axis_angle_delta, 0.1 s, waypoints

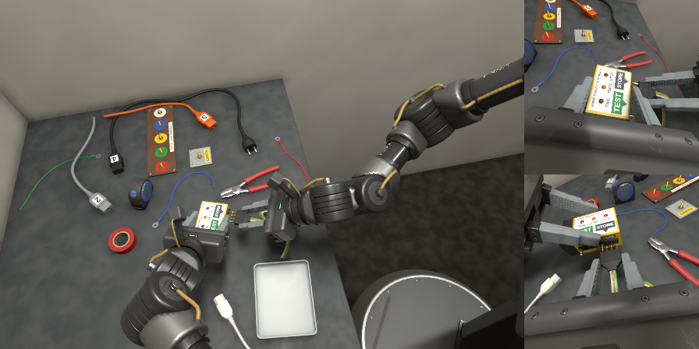R 582 82 99, 80 23 -55, 27 -96 -1, 32. L 649 124 118, 23 -79 -57, -96 -28 0, 59. Base. Camera 350 376 849, 28 -46 -84, -90 -43 -7

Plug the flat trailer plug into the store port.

right position: 0.7 0.2 0.0; rotation: -0.54 -0.05 -0.84 0.8; gripper: 0.0
left position: -0.2 -0.1 0.0; rotation: -0.34 0.42 -0.84 0.2; gripper: 4.9
base: 0.1 0.0 0.0
